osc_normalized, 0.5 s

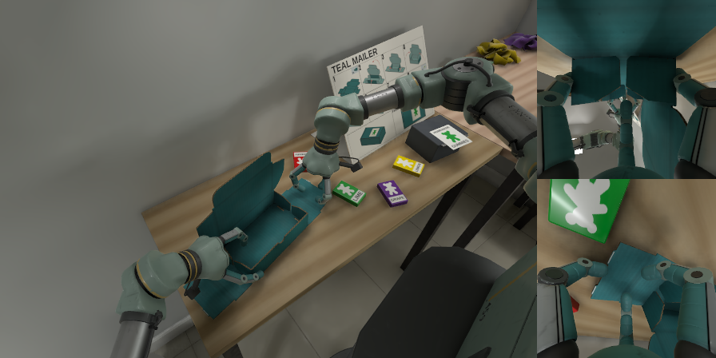R 512 -203 17, -1 22 -98, -4 98 22, 48, tips 0 -36 135, 26 15 133, -26 15 133. L 516 55 52, 2 -81 -58, 86 31 -41, 87, tips 0 72 145, 60 -43 146, -7 -4 139. Base. Camera 200 252 675, 49 -46 -74, -71 -70 -4

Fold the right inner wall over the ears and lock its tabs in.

[-0.011, 0.103, 0.147, 0.000, 0.000, 0.000, 0.44, 0.000, 0.033, -0.015, 0.000, 0.000, 0.000, 0.000, 0.000, 0.000, 0.000, 0.000, 0.000, 0.000, 0.000, 0.000, -0.04, 0.000, -0.003, 0.005, 0.002, -0.003, 0.000, 0.002, 0.007, 0.001, 0.000, 0.000, 0.000]
